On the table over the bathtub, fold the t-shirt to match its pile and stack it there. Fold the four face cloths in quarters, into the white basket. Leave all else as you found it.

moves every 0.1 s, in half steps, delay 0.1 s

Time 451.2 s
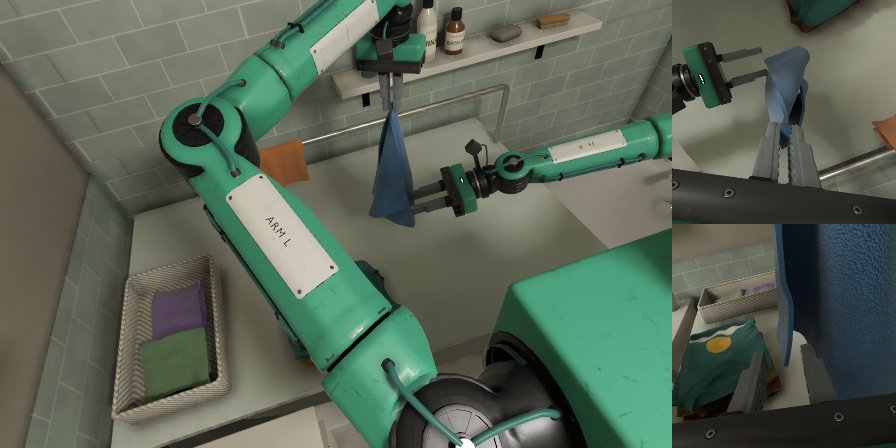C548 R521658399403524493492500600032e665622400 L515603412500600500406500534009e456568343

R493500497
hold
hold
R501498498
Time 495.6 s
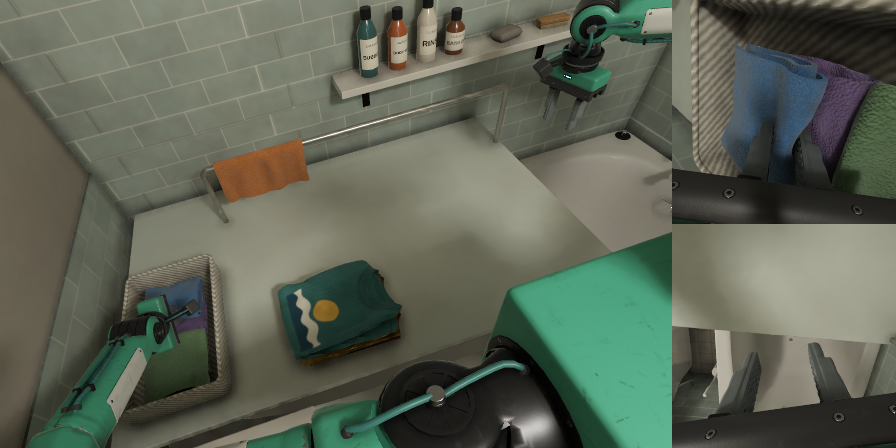C548 R607637432500600500446501584045e687570385 L379693362480574564522567429030e417606250

L501488507500500500506
L500492504
L501494503
hold
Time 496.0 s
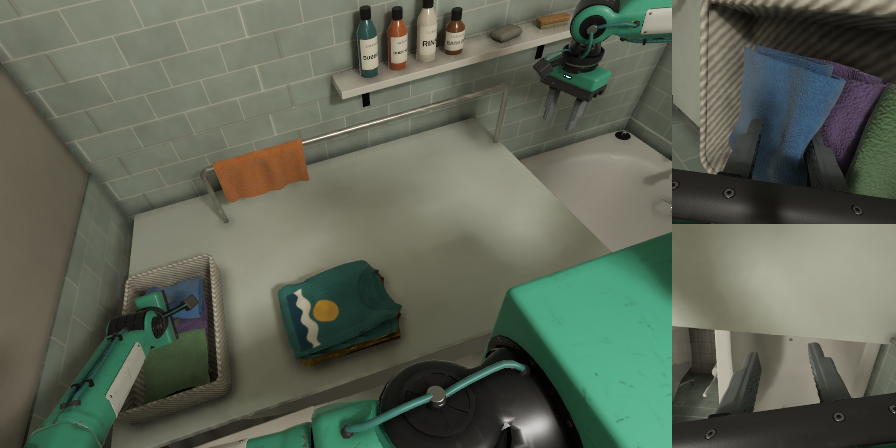C548 R607638432500600500446501584045e687570385 L379691364480574564522567429041e417606250

hold
hold
L503492493
L508486484
L509482476
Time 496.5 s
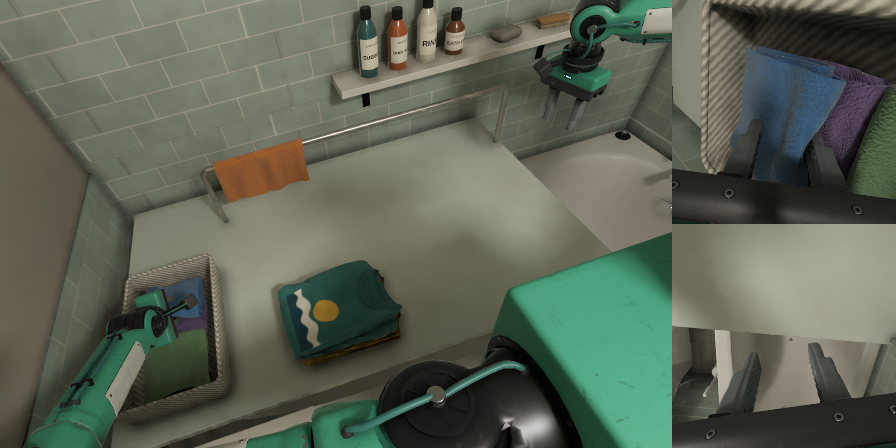C548 R607638432500600499446501584045e687570385 L379690363480574564522567429041e417605248

L512478470
L512476468
L512476470
L513478471
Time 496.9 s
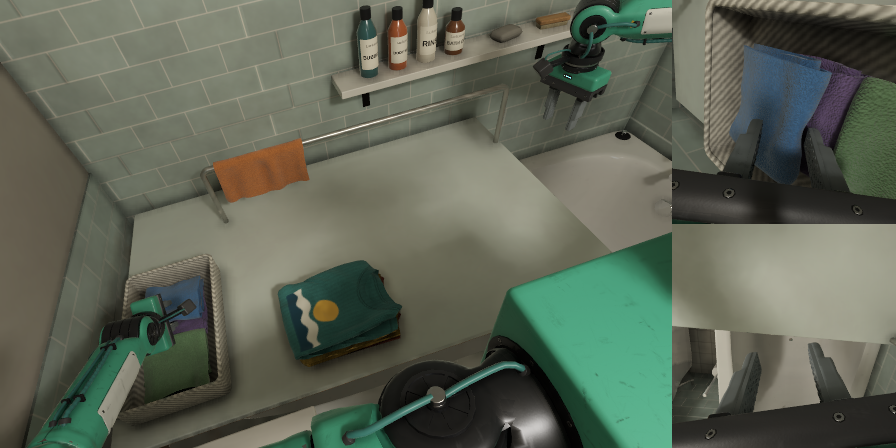C548 R607637432500600500446501584045e687570385 L381686356480574564522567429041e419603241

L511476472
L508474482490500498500
L508470493481500493500
L508470502475500493500
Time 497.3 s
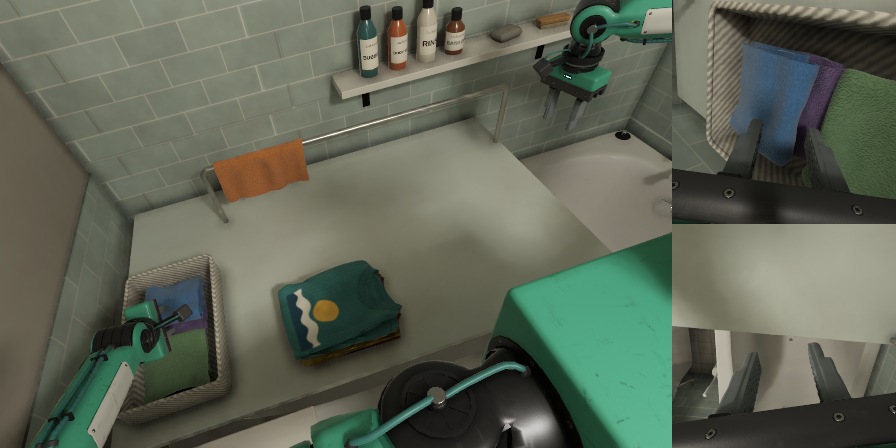C548 R607637432500600500446501584045e687570385 L383681352481577560523563426041e420602237

L511470505469500490503
L513470510469500490500
L514470513471500491500
L516472514473500492500
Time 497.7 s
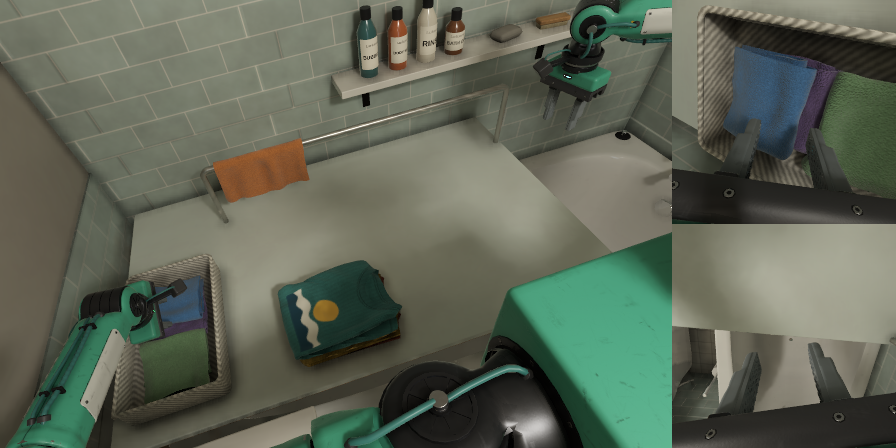C548 R607638432500600500446501584045e687570386 L385675354487591540527542413044e418603245

L516474518477500492500
L515476520479500493500e488500556
L514476522478500494500e488498560
L512478523480500495500e490498561
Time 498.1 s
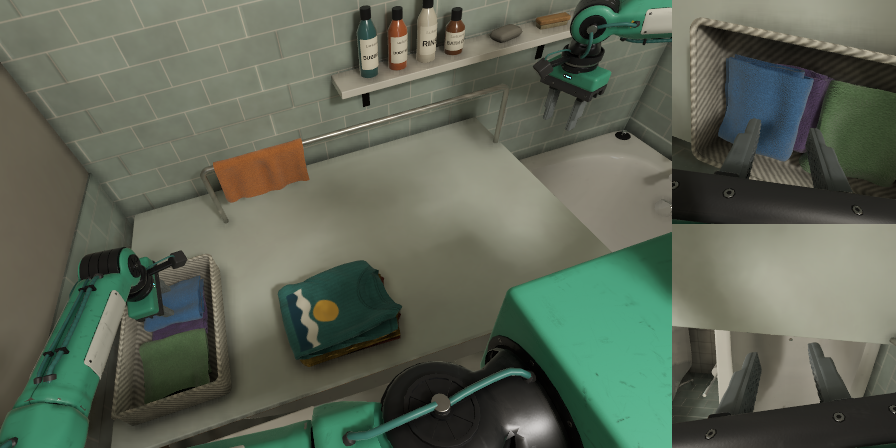C548 R607637432500600500446501584045e687569386 L388670358492597524529525408044e416603256

L511480525483500494500e490498559
L509482519488500497500
L507486514492500498500
hold
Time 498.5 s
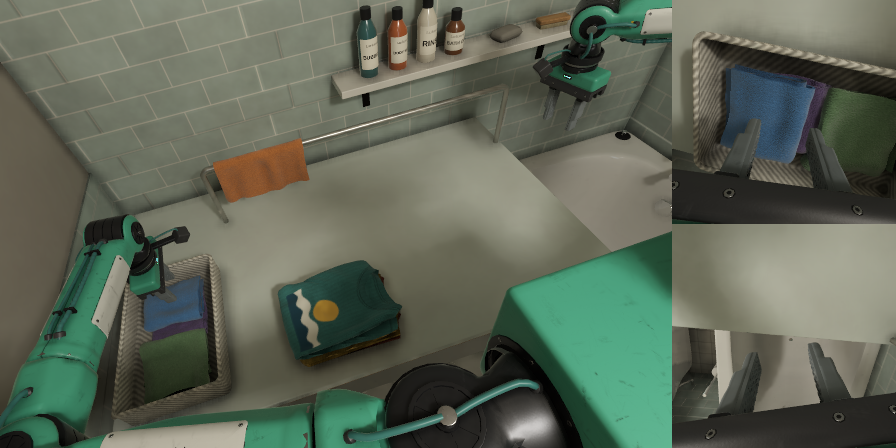C548 R607638432500600500446501584045e687570385 L389666363495599514530515406044e415603265

hold
hold
hold
R494498499502502501500 L506492505498508499500
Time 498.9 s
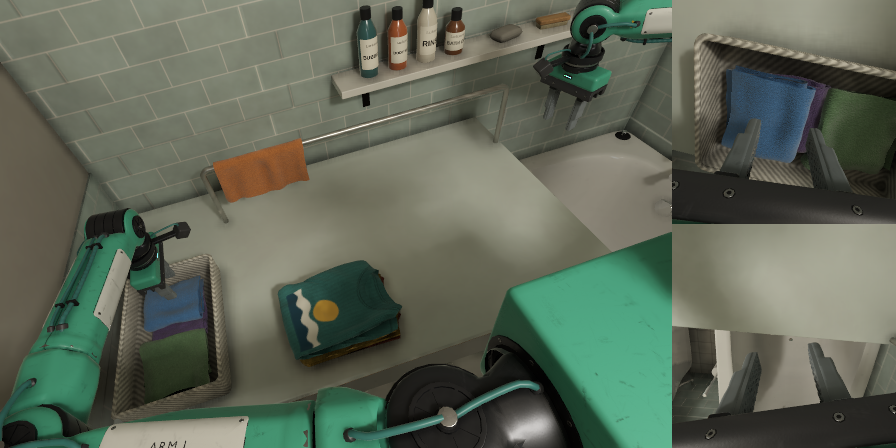C548 R607637432500600500446500584045e687570385 L389666363495599513529514405044e415603265

R484498501503504503500 L513484510497518501500
R474498504503504503500 L518476517496526500500
R470498504503504503500 L521470521496532500500
R468498503504504506500 L522470523496536500500
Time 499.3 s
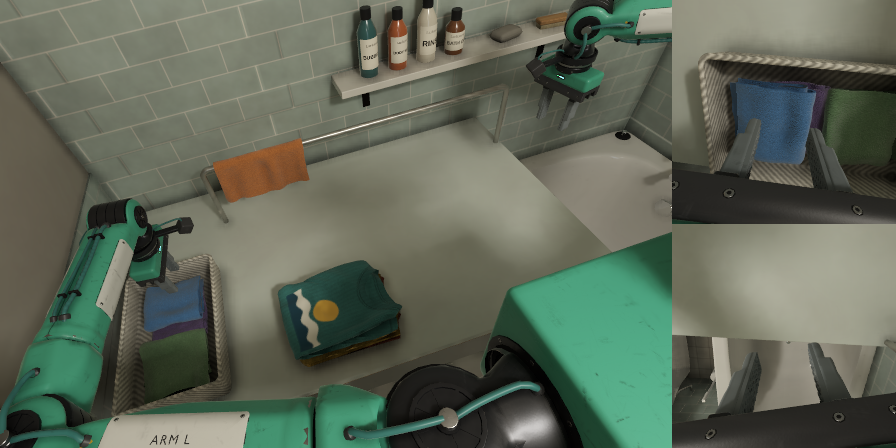C548 R602637433498600502449498586045e684569387 L393662366497599511512511401044e415602269

R468498503504504506500 L524470524495536502500
R468496503504504506500 L524470524495536502500
R465496504504506506500 L524470524496536500500
R465498504504506506500 L524474524494534499500
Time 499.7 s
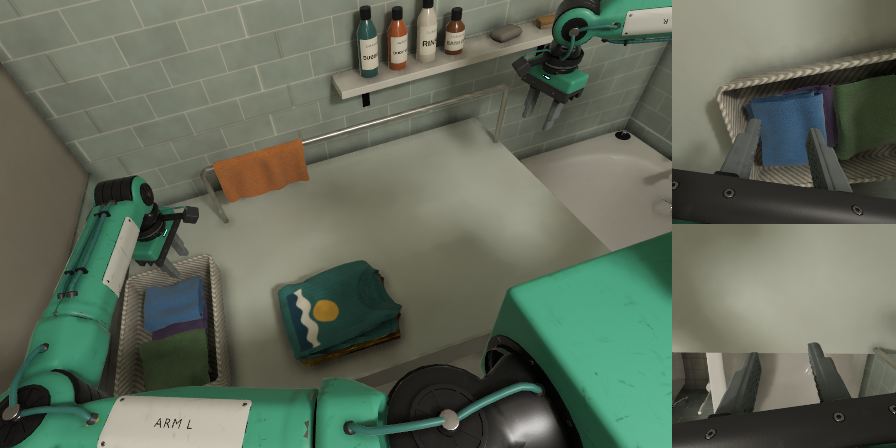C548 R594637434494600504452493587045e680569390 L397656372499600508484508402044e415601275

R467498505505504504500 L524474524496534500500
R465496504505504504500e471492511 L526474525495536502500
R466496502504504506500e471492511 L526476525495536502500
R466496502504506506500 L526478525496536500500
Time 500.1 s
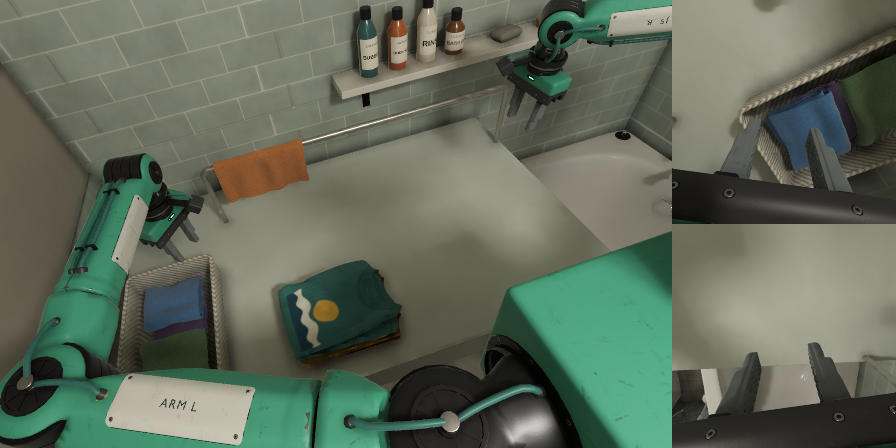C548 R586637435491599508455489589045e675567392 L402651378500600504459503409044e416600283

R465496504504506506500 L525478527496534500500
R465496504502504505500 L525478527495534502500e508488545
R465498504504504506500 L527480528496536505500e508486539
R466498502505504504500 L528480526497536505500e508486535
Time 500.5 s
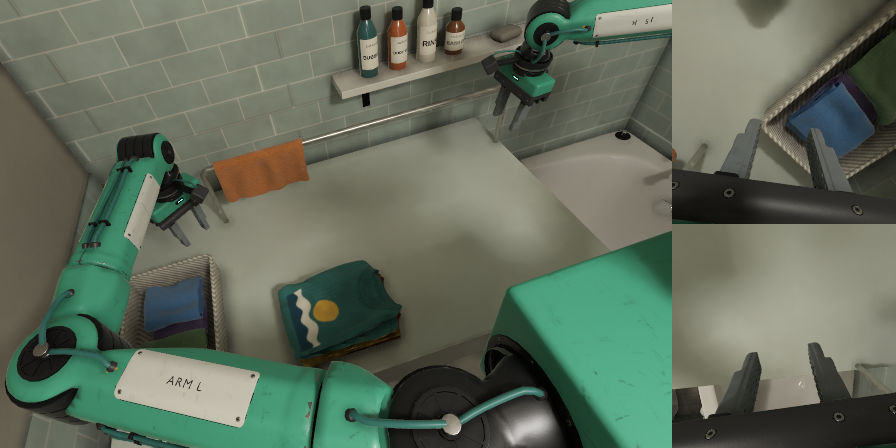C548 R577637437487599511460485590045e670567394 L408647385498600500434499425044e417597290

R466498502505504504500 L528482526499534506500e507494536
R465496504505506504500 L529482529499534506500e509492533
R463496503505506504500 L529484529499536506500e509494537
R465496504505504504500 L528484530499536506500e510496535
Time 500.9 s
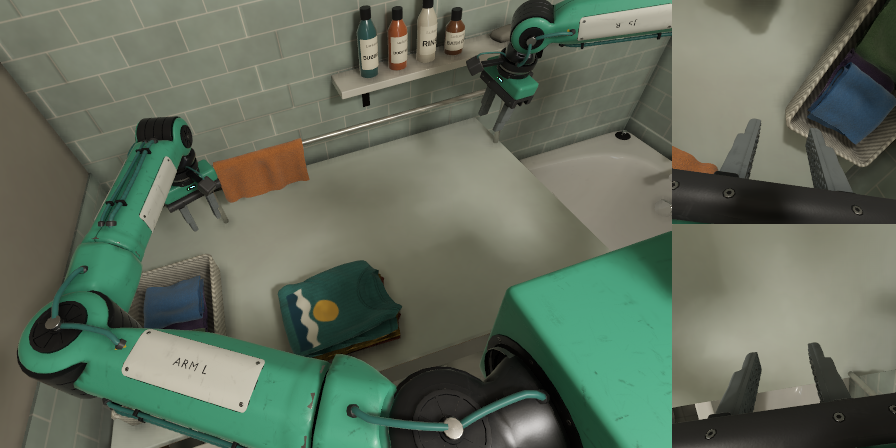C548 R568636438485598514464481591045e664566396 L414643391494600500416495446044e419596297

R465496504505504504500 L528484530501534507500e510492535
R466498502505506504500 L531484529500534509500
R464496501505506504500 L531482529498536508500
R463496503506504507500 L530484531499536506500
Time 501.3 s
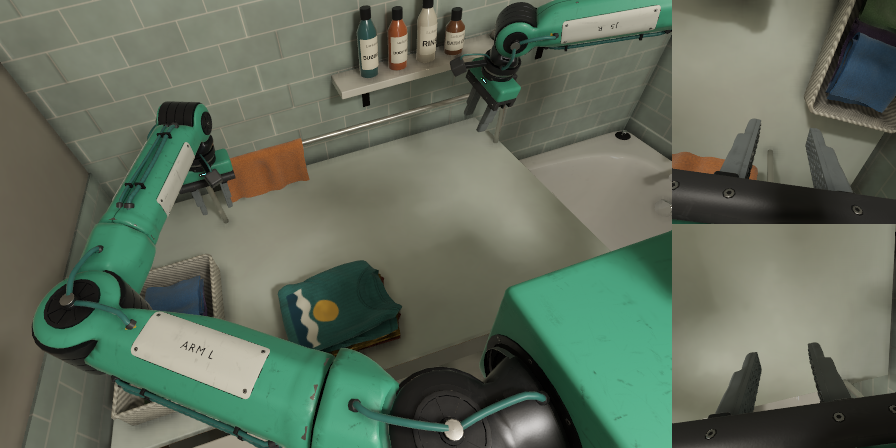C548 R560636439483597518468477592045e657565397 L420641398488599502405489470044e421594303

R463496503506504507500 L530486531499534506500
R463498503505504504500 L530488531499534506500
R463498503505504504500 L531486532501536507500
R463496503505506504500e463496505 L530488531501536507500
